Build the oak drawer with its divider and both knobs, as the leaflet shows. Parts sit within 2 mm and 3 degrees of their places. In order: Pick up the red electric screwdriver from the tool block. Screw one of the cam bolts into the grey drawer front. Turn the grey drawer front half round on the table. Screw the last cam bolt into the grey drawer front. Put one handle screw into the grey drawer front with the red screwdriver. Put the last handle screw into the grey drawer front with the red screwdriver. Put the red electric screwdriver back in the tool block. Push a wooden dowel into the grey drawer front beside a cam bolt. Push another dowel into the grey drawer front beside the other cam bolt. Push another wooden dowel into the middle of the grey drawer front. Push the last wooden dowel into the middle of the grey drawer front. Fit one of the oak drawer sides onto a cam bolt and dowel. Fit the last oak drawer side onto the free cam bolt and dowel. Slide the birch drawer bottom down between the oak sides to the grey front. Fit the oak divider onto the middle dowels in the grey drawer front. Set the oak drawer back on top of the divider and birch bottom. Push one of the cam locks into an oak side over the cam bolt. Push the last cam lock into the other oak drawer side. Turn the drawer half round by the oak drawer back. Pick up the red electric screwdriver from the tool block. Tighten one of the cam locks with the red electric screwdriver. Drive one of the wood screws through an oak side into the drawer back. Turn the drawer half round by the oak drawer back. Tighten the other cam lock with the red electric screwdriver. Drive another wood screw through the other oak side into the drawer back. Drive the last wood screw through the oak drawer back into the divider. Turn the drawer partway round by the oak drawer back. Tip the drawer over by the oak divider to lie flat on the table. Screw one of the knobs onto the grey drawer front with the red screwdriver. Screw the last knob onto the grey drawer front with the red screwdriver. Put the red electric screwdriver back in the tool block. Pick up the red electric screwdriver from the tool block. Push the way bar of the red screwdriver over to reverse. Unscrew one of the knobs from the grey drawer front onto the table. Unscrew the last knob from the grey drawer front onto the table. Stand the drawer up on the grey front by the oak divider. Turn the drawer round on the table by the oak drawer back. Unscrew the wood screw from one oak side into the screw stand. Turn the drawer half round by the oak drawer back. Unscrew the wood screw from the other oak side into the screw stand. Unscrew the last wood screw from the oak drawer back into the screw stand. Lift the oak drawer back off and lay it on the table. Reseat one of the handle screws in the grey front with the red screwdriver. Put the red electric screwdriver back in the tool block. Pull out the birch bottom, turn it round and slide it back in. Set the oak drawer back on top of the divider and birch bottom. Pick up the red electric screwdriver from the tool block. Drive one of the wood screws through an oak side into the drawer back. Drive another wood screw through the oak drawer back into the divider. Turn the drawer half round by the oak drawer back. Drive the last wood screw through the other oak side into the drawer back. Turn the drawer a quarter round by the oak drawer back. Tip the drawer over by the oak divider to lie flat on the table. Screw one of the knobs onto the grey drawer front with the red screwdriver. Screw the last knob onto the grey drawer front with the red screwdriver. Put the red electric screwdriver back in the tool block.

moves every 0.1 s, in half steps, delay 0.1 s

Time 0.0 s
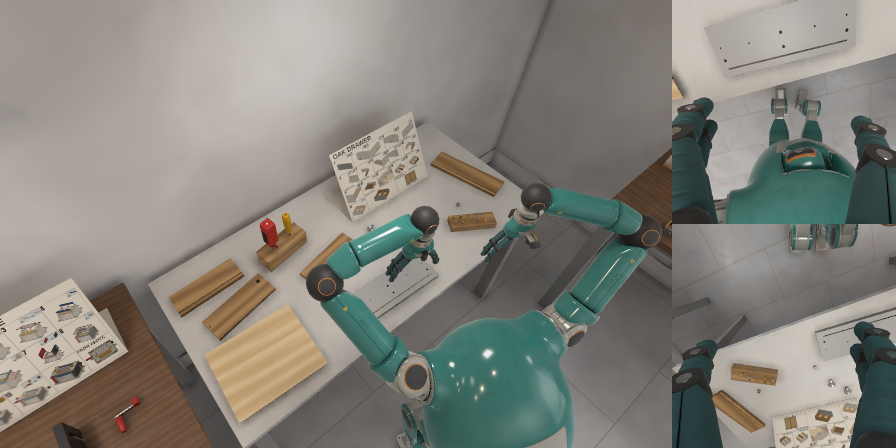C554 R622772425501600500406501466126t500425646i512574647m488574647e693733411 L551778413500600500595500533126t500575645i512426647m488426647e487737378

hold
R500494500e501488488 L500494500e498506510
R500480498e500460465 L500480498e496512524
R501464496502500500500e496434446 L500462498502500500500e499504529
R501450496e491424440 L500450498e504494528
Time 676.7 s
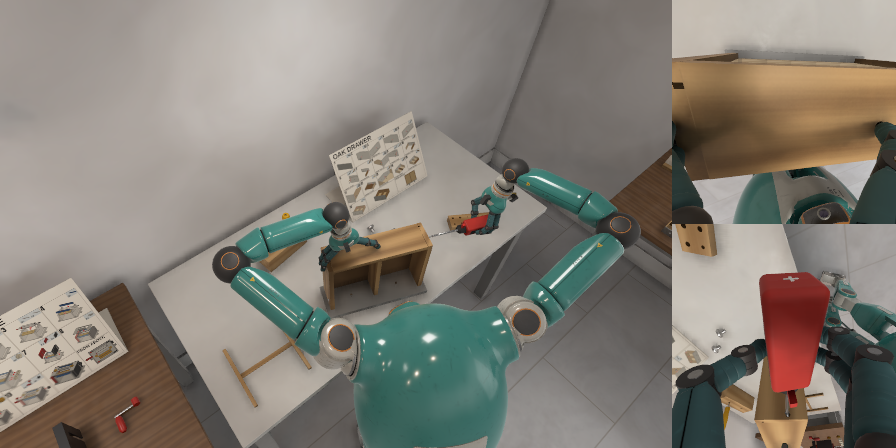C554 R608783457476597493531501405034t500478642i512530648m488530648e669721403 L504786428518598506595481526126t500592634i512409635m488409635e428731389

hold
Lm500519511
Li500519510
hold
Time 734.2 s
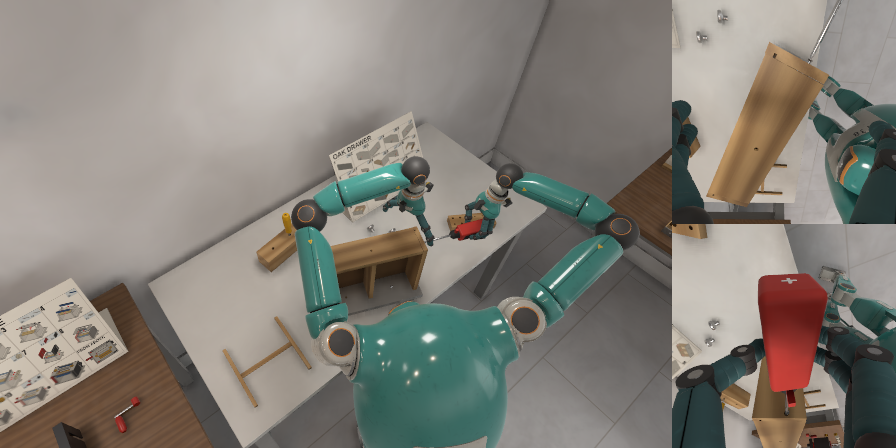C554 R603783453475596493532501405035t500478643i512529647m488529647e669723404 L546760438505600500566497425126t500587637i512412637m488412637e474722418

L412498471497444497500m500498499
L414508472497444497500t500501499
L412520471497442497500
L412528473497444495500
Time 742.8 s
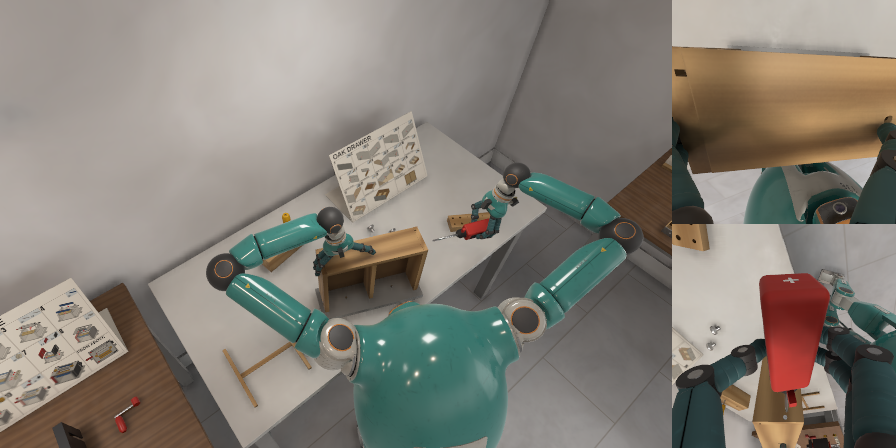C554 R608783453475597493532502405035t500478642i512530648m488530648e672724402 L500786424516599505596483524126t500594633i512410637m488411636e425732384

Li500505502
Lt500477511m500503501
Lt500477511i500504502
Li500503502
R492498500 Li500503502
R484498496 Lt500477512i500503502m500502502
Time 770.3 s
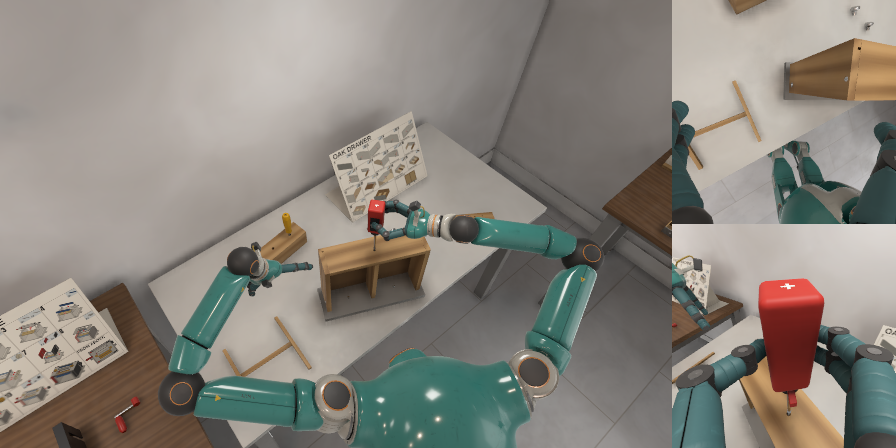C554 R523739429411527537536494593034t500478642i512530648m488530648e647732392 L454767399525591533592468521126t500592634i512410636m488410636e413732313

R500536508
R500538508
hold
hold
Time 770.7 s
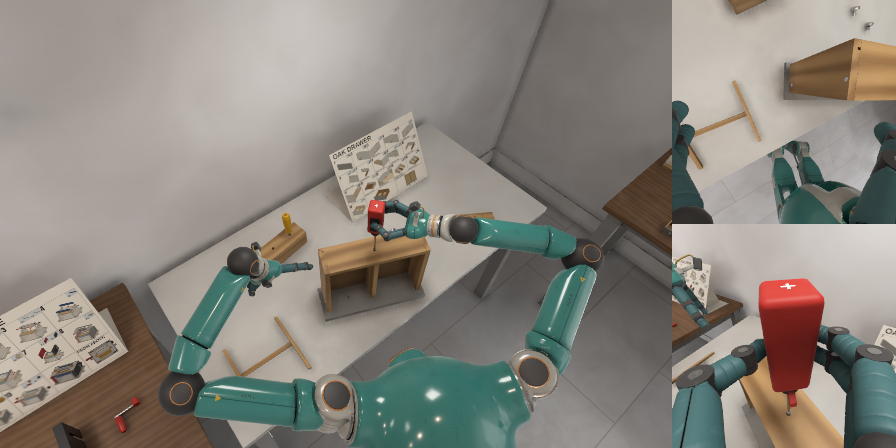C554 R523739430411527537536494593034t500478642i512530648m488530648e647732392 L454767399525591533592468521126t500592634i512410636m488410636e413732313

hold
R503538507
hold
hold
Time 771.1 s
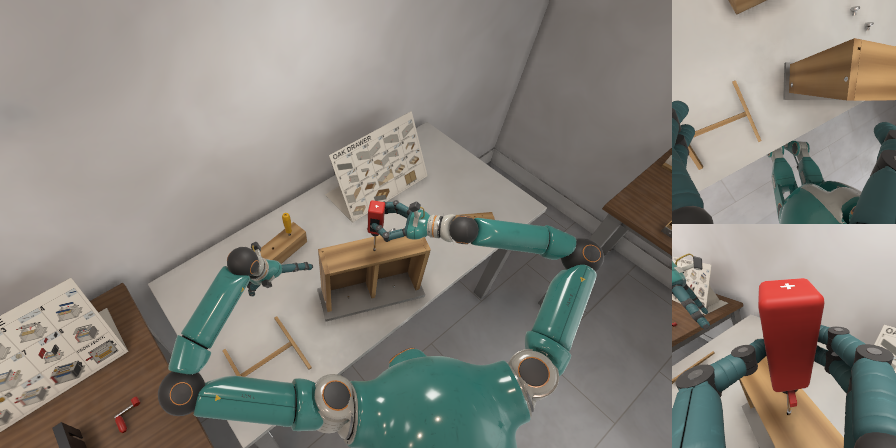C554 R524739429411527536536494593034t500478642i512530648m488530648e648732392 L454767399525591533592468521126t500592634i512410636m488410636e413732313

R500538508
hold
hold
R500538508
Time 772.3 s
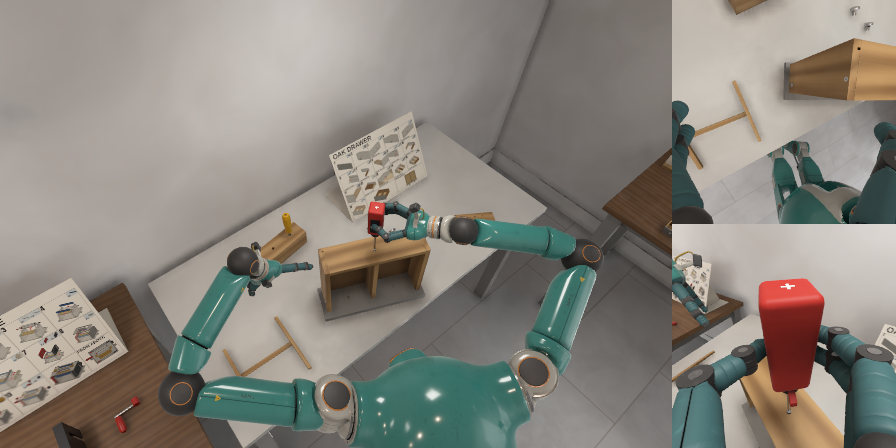C554 R524741429411527536536494593034t500478642i512530648m488530648e648733392 L454767399525591533592468521126t500592634i512410636m488410636e413732312

hold
hold
hold
R500536508
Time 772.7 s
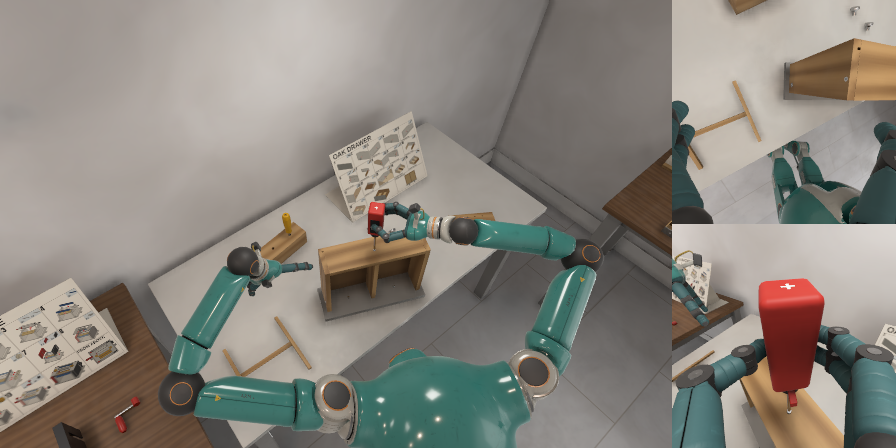C554 R524741429411527536536494593034t500478642i512530648m488530648e648733392 L454767399525591533592468521126t500592634i512410636m488410636e413732312

hold
R502536509
R502538509
hold
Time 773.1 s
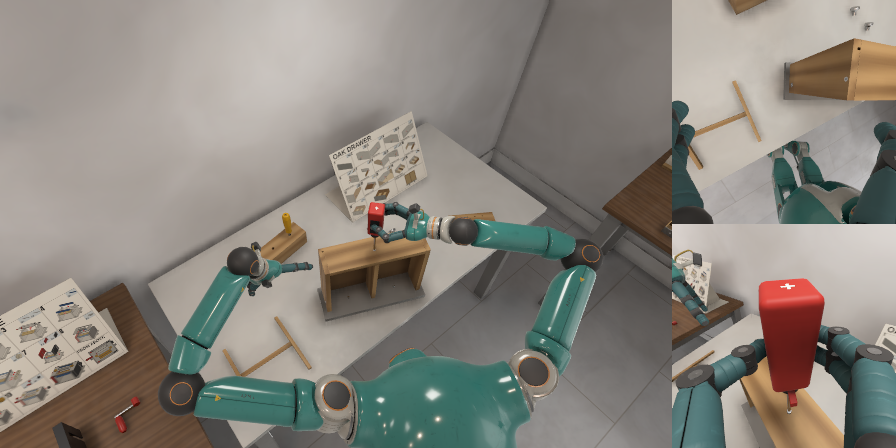C554 R524741429411527536536494593034t500478642i512530648m488530648e648733392 L454767399525591533592468521126t500592634i512410636m488410636e413732312

hold
R500538510
hold
hold
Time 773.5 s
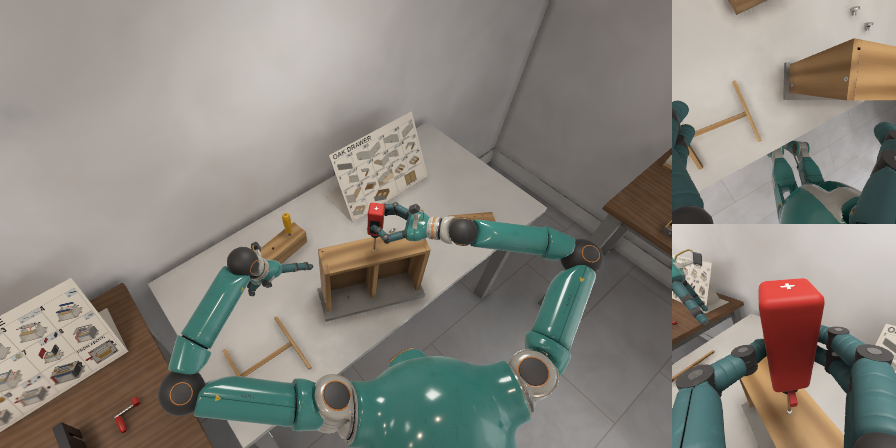C554 R523741429411527536536494593034t500478642i512530648m488530648e648733393 L454767399525591533592468521126t500592634i512410636m488410636e413732312

hold
R502536509
R502538509
hold
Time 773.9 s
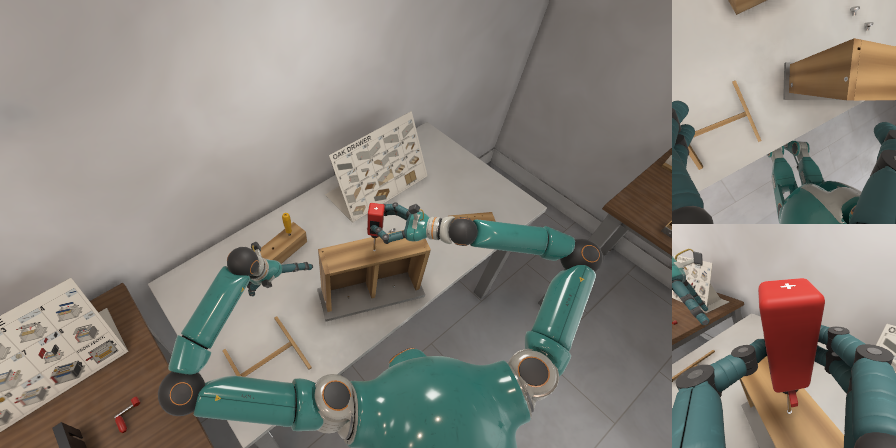C554 R523742429411527536535494593034t500479642i512530648m488530648e648733393 L454767399525591533592468521126t500592634i512410636m488410636e413732312

hold
R504540511
hold
hold
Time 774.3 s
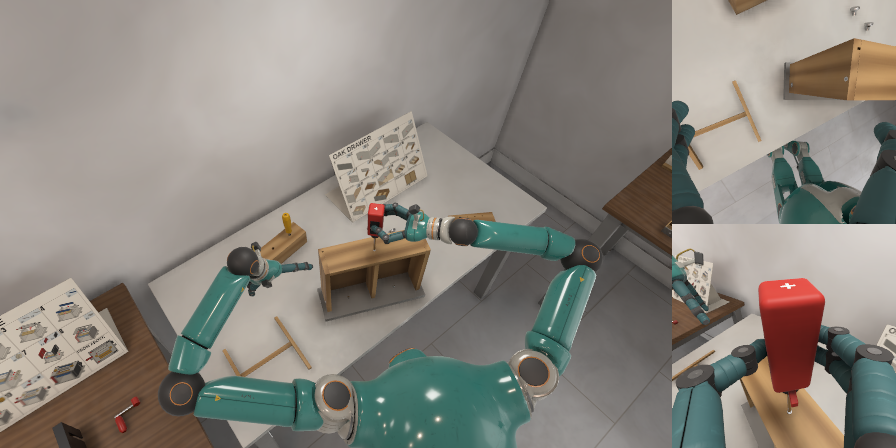C554 R523742429410526535535493593034t500479642i512530648m488530648e648733393 L454767399525591533592468521126t500592634i512410636m488410636e413732312

hold
R502528511
R501512513
R502488511
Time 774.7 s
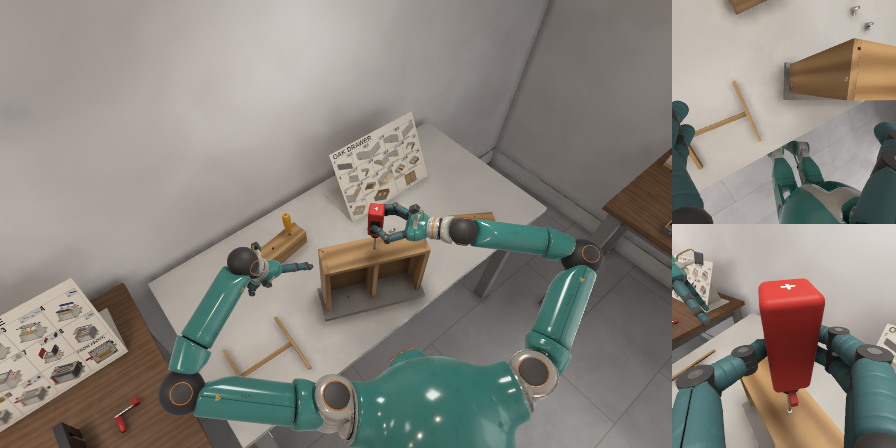C554 R523742429410527535535494593034t500479642i512530648m488530648e648733392 L454767399525591533592468521126t500592634i512410636m488410636e413732313

R501466506
R500454502
R500462500t500539478i500461483m500461483
R500482500
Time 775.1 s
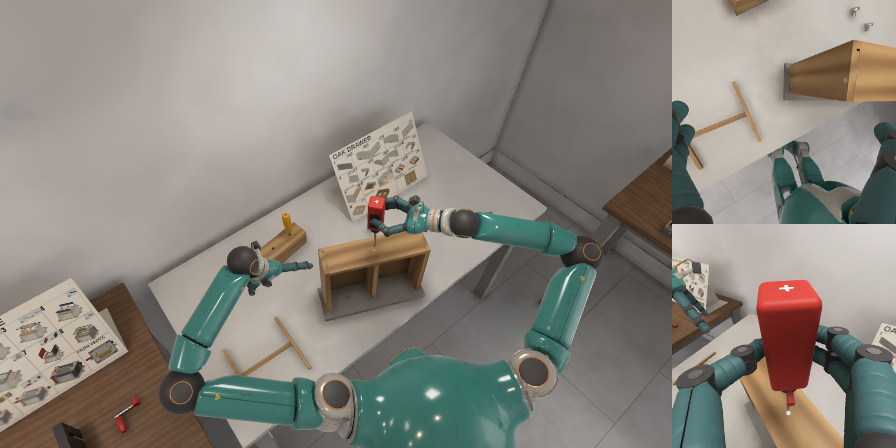C554 R524735430412530537537496593035t500477643i512529647m488529647e647730392 L454767399525591533592468520126t500592634i512410636m488410636e413732312

hold
hold
hold
hold
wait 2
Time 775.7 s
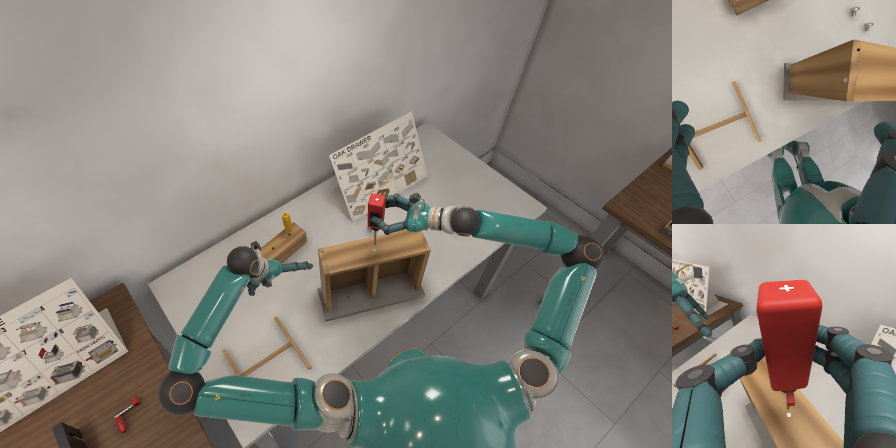C554 R523733430412530537537496593035t500477643i512529647m488529647e646729392 L454767399525591533592468521126t500592634i512410636m488410636e413732312

R501504502
hold
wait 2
Lt500500501
Lt500496504i500504503m500504503
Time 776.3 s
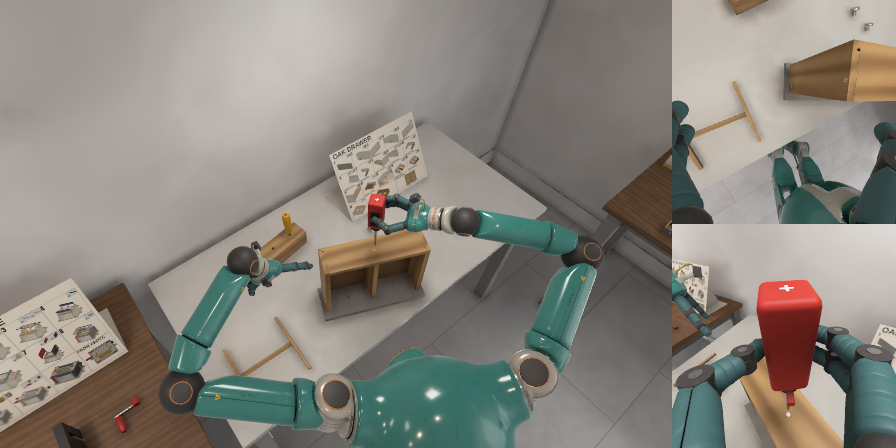C554 R524734431412530537537496593035t500477643i512529647m488529647e646729392 L454767399525591533592468521126t500592634i512410636m488410636e413732312

Rt500539476 Lt500490508i500510507m500510507
Lt500485509i500515509m500515509
Lt500487507i500513508m500513508
Lt500492504
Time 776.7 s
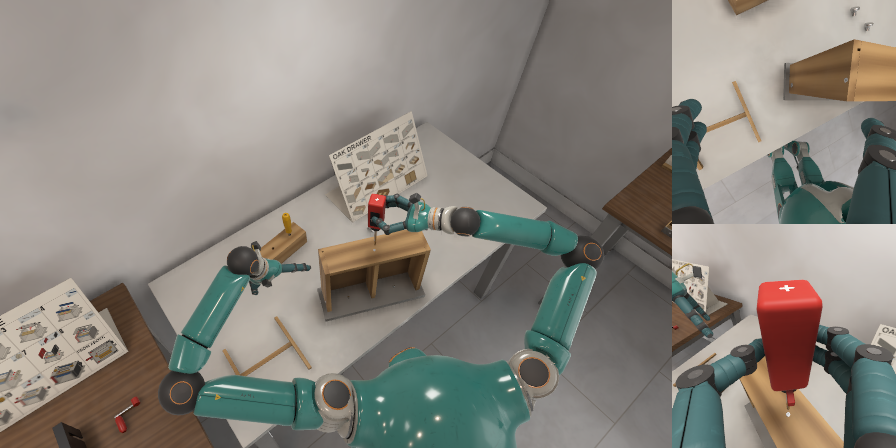C554 R524734431412530537537496593035t500477643i512529647m488529647e646729392 L454767400525591533592468521126t500581643i512420643m488420643e413732312

hold
hold
hold
R514492503500504500500 L511500505498492500500t500491500i500509500m500509500
R531482509500508500500 L526500512496484499500t500491503i500505502m500505502
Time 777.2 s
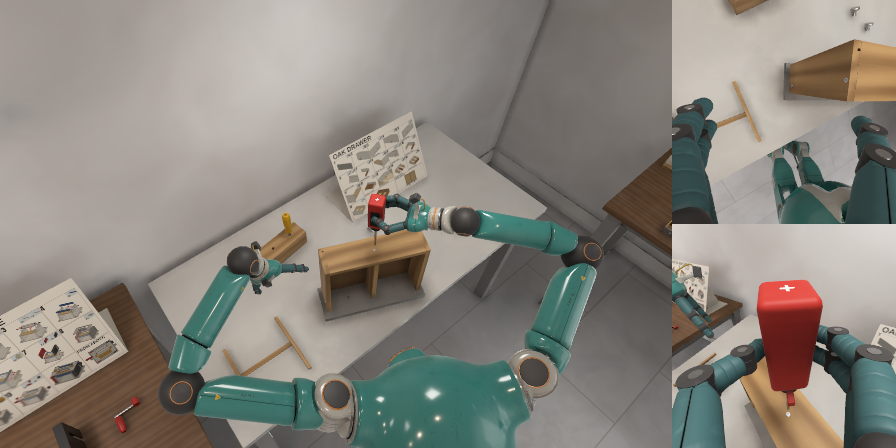C554 R524734431412530537537497593035t500477643i512529647m488529647e646729392 L454767400525591533592468521126t500575645i512426646m488426646e413732312

R556468517500516500500 L552500524490470500500t500479505i500517504m500517504
R575462524500520500500e544482461 L572502533486456499500t500498499i500504499m500504499
R592458528500524500500e553486451 L583502540484448498500i500501498m500500498
R600464530500526500500e554490447 L585500540486446499500t500506496i500497497m500497497
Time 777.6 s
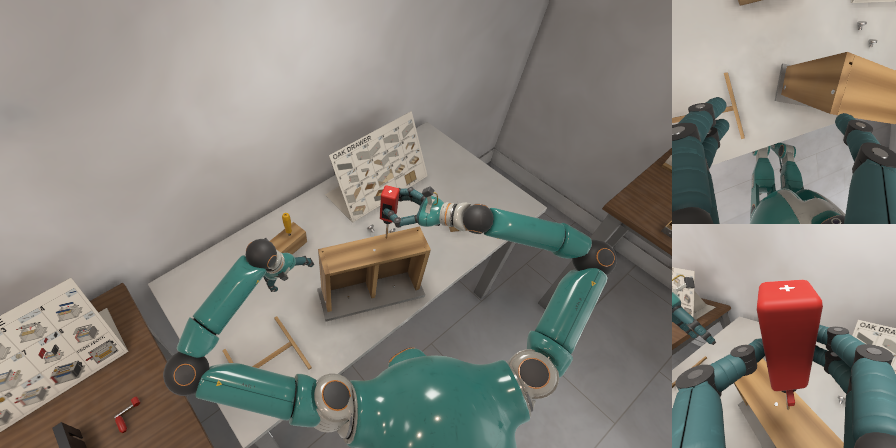C554 R532729433415530544545497589035t500477643i512529647m488529647e653727386 L462767403520593531587469537107t500561649i512437649m488437649e414732325

R602476528500526502500e554498445 L587500543484444498500t500499500i500500499m500500499
R604488529501528502500e552504444 L588500543484442498500t500479502i500518502m500518502
R605506527502528500500e550510444 L588502543484444498500t500499500i500501500m500501500
R601522524500526500500e549512442 L588500543484444496500
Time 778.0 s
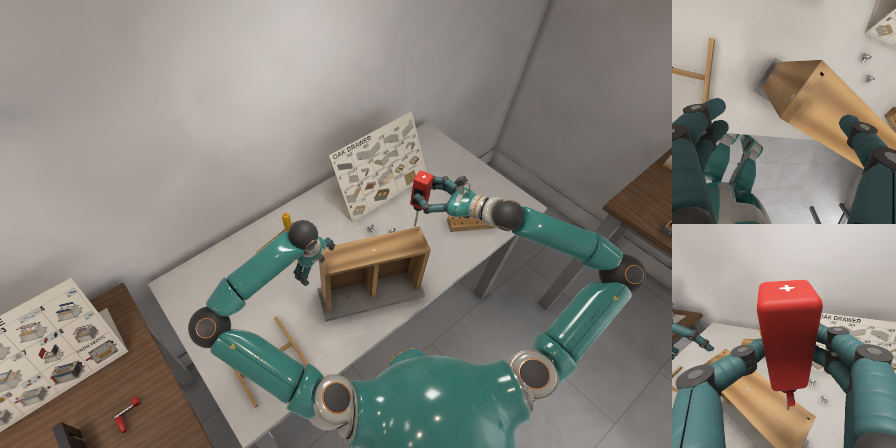C554 R557723440427529561563497577035t500478643i512529647m488529647e665726374 L483768413508597525561476576103t500560647i512440647m488440647e424731351

R599542523500524500500 L588502543484442496500
R593550522500522500500 L588502543484444498500i500496499e592478579
R588560519500522500500 L588502543484444498500e597480570
R585568516500520500500 L585500542484444498500
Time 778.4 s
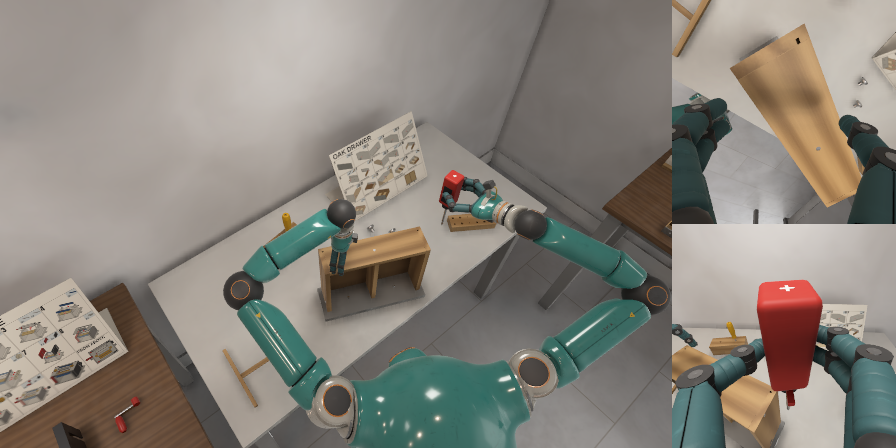C554 R576729445437528573575497566035t500478643i512529647m488529647e674730362 L499768421502599516529484594107t500563646i512438647m488438647e442727370

R581574513500520500500 L581500540486448497500
R579582512500520500500 L576502536488452497500
R575584511500518500500 L554500525490466498500
R573586511500516500500 L531500516494478499500
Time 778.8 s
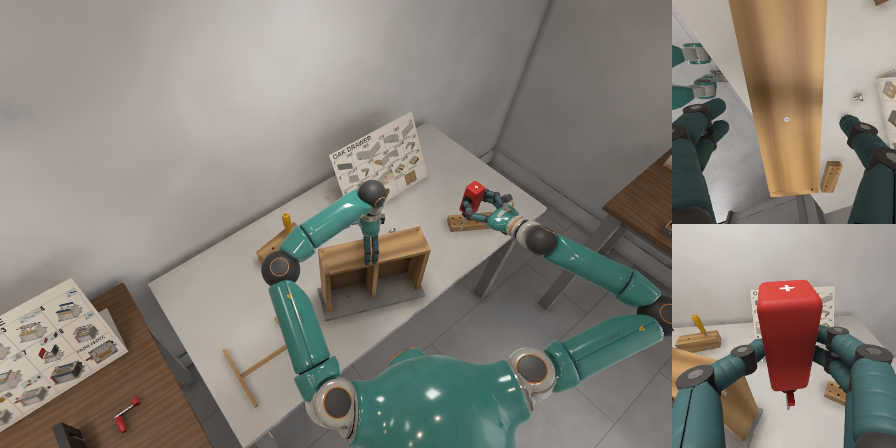C554 R594744449449528582585497553035t500478643i512529647m488529647e680733351 L517768429500600504490496599109t500564646i512438646m488438647e463725382

R568582510498516500500 L515500508
R558572507500514500500
R542554506500512500500
R526534502 L498500500500500500500
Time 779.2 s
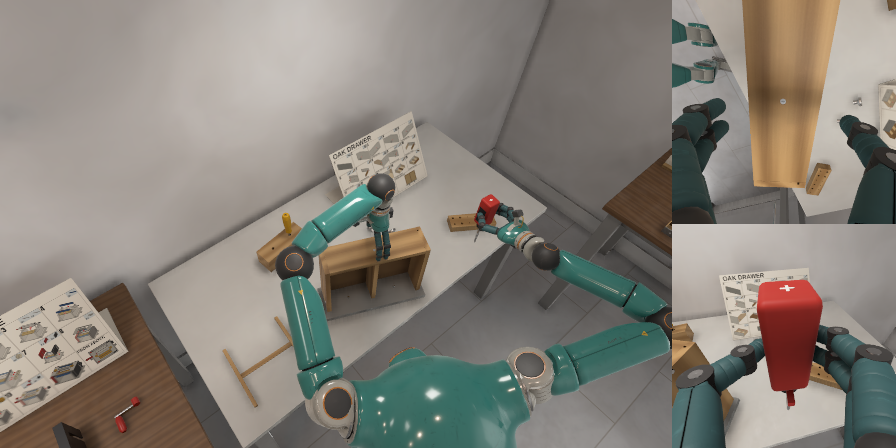C554 R612764452461528588591498541035t500478643i512529647m488529647e682734345 L524768432500600500475500597109t500564646i512438646m488438647e468725384

R514514501500504500500
R506504501
hold
hold
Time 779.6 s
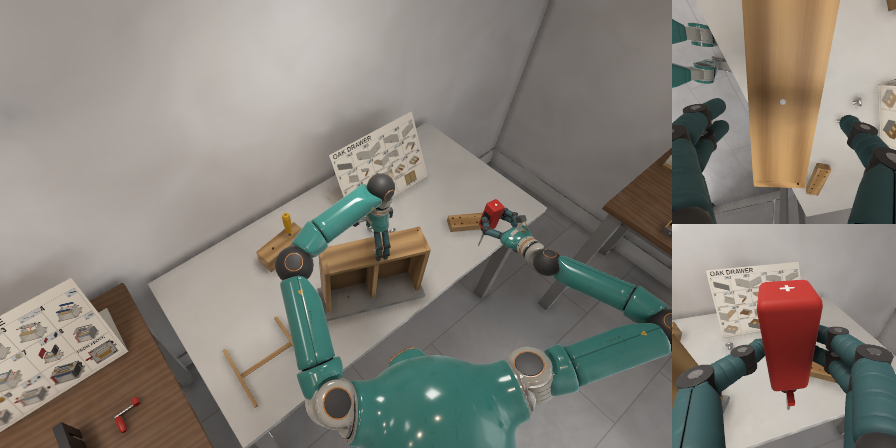C554 R616768452464528589592498538035t500478643i512529647m488529647e682735344 L524768432500600500475500597109t500564646i512438646m488438647e468725384

hold
hold
R499496498
R499494498
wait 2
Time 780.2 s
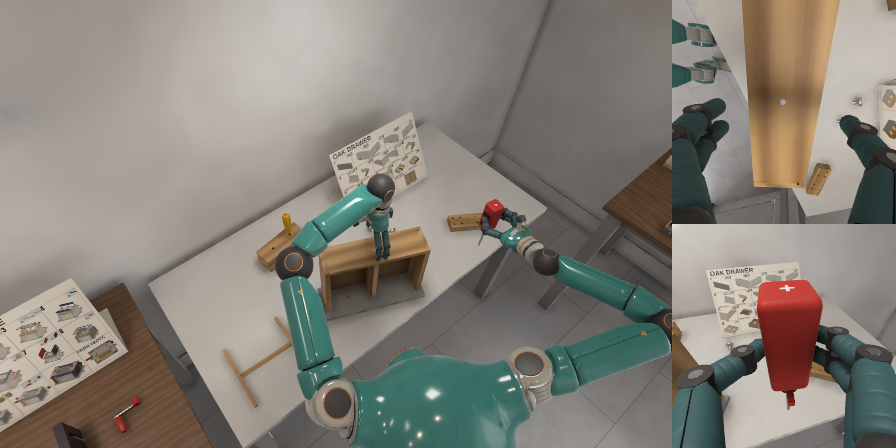C554 R615768452464528589592498538035t500478643i512529647m488529647e682735344 L524768432500600500475500597109t500564646i512438646m488438647e468725384

Rt500540475m500462484
hold
L500504500t500497500i500502500m500502500
L500514500t500493501i500505501m500505501
L500528502t500497500i500502500m500501500
L498542501500502500500t500501500i500499500
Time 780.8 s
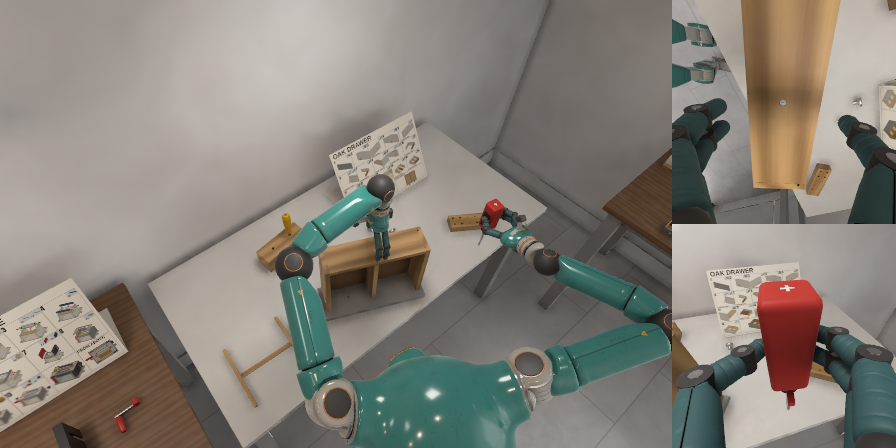C554 R615768452464528589592498538034t500478643i512529647m488529647e682735344 L524769432500600500475500597104t500561646i512439647m488439647e468726384

L498548500i500499500
L498546500i500499500
L500532500
L500522500
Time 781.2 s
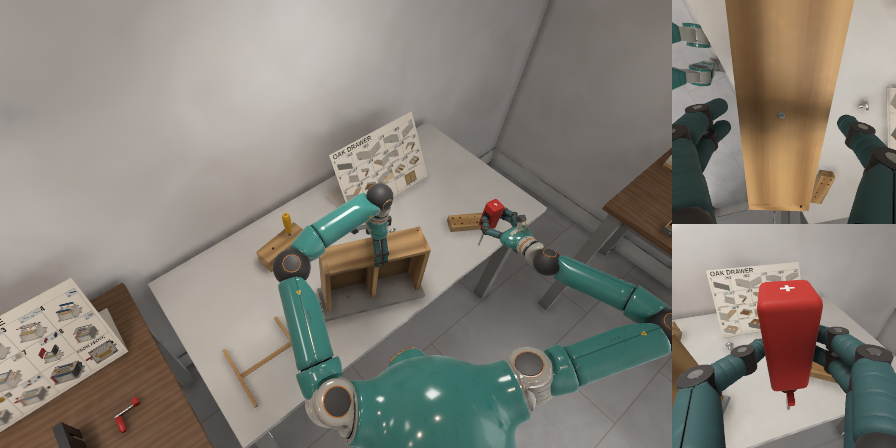C554 R615768452464528589592498538034t500478643i512529647m488529647e682735344 L523779433500600500476500597105t500562646i512439647m488439647e466730385

L500512500
hold
hold
hold
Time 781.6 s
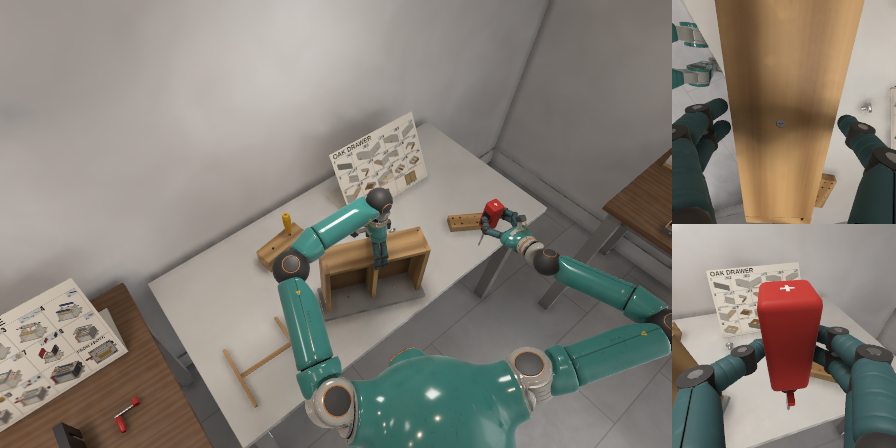C554 R615768452464528589592498538034t500478643i512529647m488529647e682735344 L523782433500600500476500597105t500562646i512439647m488439647e466732386

Lt500492500i500507500m500507500
Lt500488500i500512500m500512500
Li500512500m500512500
Lt500495500i500499500m500499500
Lt500488501i500512501m500512501
Lt500468497i500528499m500527499
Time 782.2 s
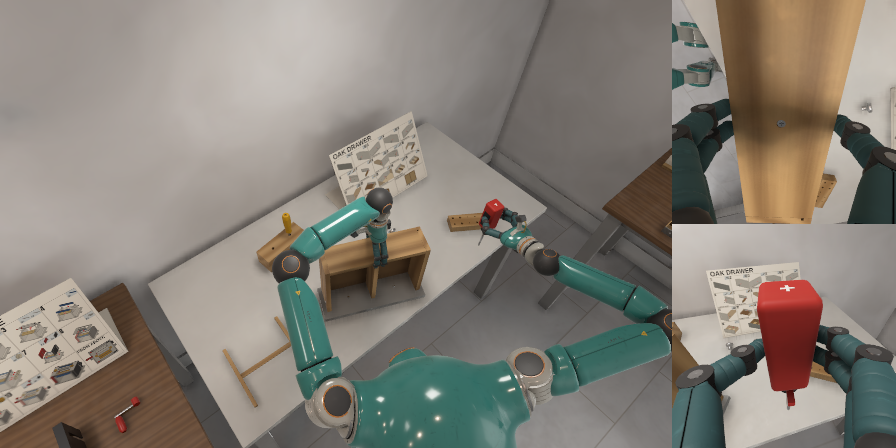C554 R615768452464528589592498538034t500478643i512529647m488529647e682735344 L523782432500600500476500597092t500554646i512446647m488446647e466732386

Lt500452489i500542494m500542494
Lt500452489i500541494
Lt500449486i500544492m500543492
hold
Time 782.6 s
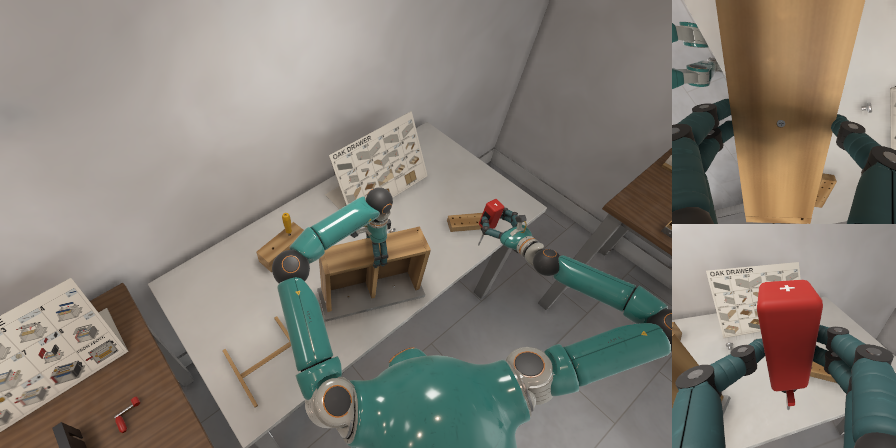C554 R615768452464528589592498538034t500478643i512529647m488529647e682735344 L523782433500600500476500597088t500552646i512447647m488447647e466732385

Lt500450487
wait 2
L490500498
L481500495
L463500491
L448500486
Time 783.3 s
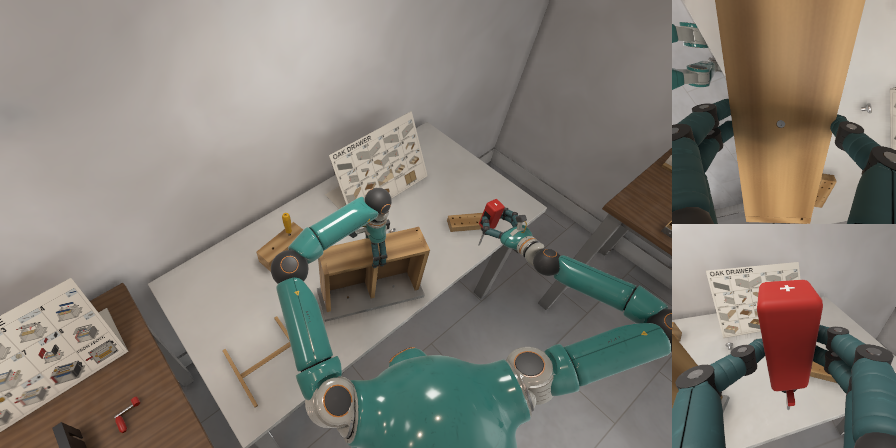C554 R616768452464528589592498538034t500478643i512529647m488529647e682735344 L522782432500600500476500597087t500552646i512447647m488447647e464732385

L436500483
L434500483
L434500483500502500500
L438500483500504500500
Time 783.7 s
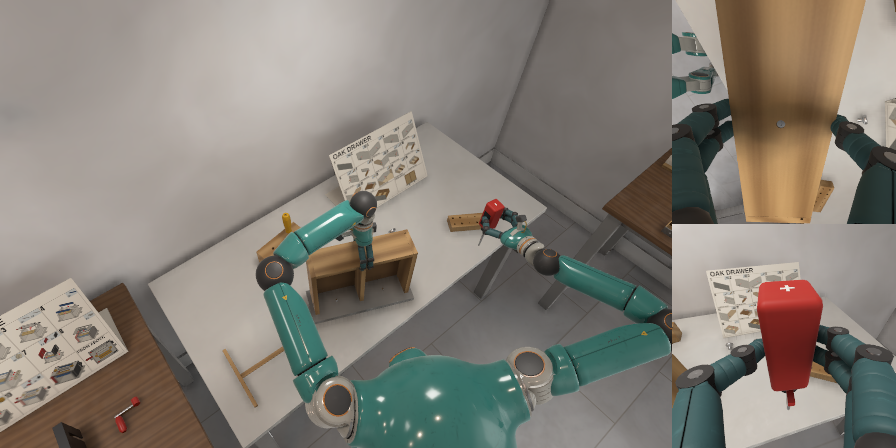C554 R616768452464528589592498538034t500478643i512529647m488529647e682735344 L511782429500600500476500597087t500552646i512447647m488447647e454732381

L450500484500514502500
L464500485500528502500
L483500486500544500500
L493500486500556500500
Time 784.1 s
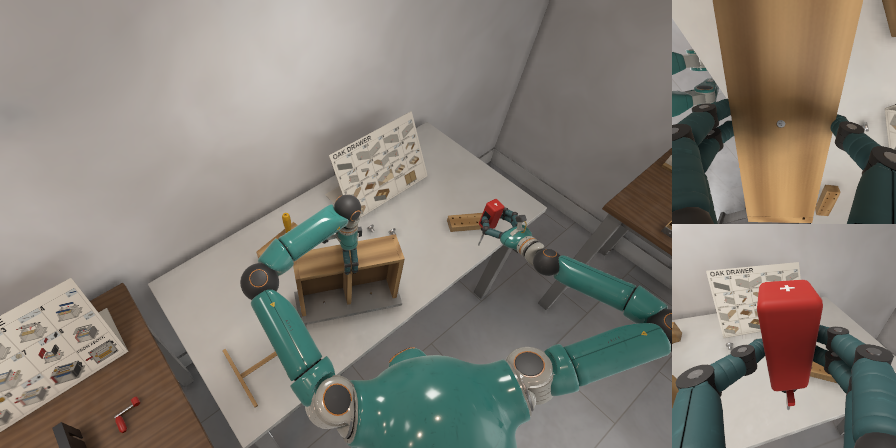C554 R615768452464528589592498538034t500478643i512529647m488529647e682735344 L502782427500600500485500599087t500552646i512447647m488448647e446733376

L501500486500562500500
Rt500540474i500462484m500462485 L503500486500562500500
L503500486500562500500e497498497
L501500486500564500500
